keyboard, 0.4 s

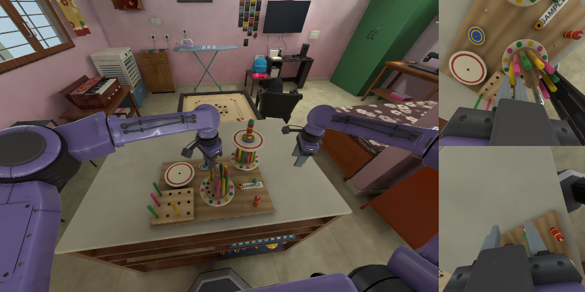R 332 478 407, 0 100 0, -20 0 -98, 48. L -37 446 356, 0 100 0, 61 0 -79, 11. Base. Camera 661, 0 70 71, 100 0 0

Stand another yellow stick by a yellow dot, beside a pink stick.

L> a1 f8 x11
